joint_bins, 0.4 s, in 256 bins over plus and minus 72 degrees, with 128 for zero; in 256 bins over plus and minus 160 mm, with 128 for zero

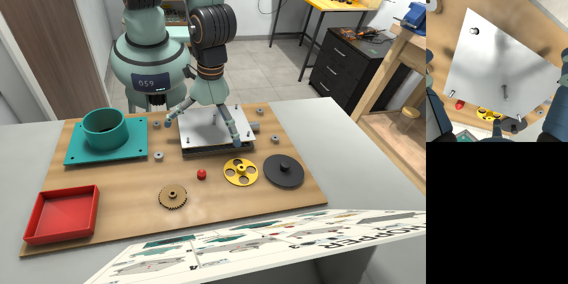R joints -21 27 106 -4 39 -69, 436 174 48, 1 1 -100, -5 100 1, 142, tips 0 -106 129, 94 54 130, -93 54 131. Torso joints 273. Base. Camera 915 94 470, -69 14 -71, 15 99 5

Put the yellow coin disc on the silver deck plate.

128 125 125 128 134 128 255 128 142 138 117 121 137 140 121 138 128 128 128 128
